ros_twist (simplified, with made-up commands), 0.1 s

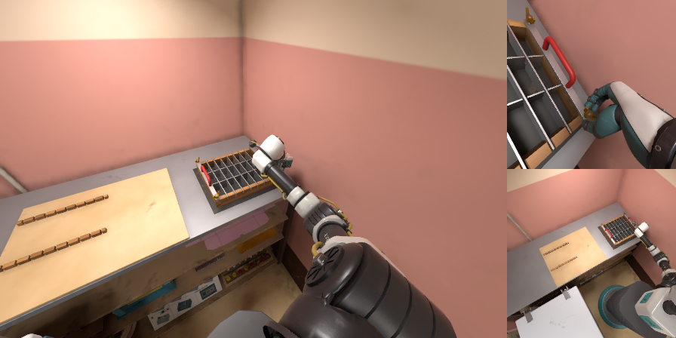R 432 -624 80, -4 -2 -100, 21 -98 2, 23, tips 15 26 124, 25 64 125, 6 65 125, -10 42 57, -22 41 51. Base. Head -45 38. Camera 66 -67 630, 53 -56 -64, -71 -70 2

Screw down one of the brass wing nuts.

twist: {linear: {x: 0.000, y: 0.000, z: 0.000}, angular: {x: 0.00, y: 0.00, z: 0.00}}
gripper: {position: 0.029}
thumb: {thumb_x: 0.000, thumb_y: 0.011, thumb_z: 0.000}
index: {index_x: 0.000, index_y: 0.000, index_z: 0.000}
middle: {middle_x: 0.000, middle_y: -0.012, middle_z: 0.000}
ring: {ring_x: 0.000, ring_y: -0.018, ring_z: 0.010}
little: {little_x: 0.000, little_y: 0.000, little_z: 0.000}
cmd_vel: {linear: {x: 0.000, y: 0.000}, angular: {z: 0.00}}
head: {pan: 0.00, tilt: 0.00}
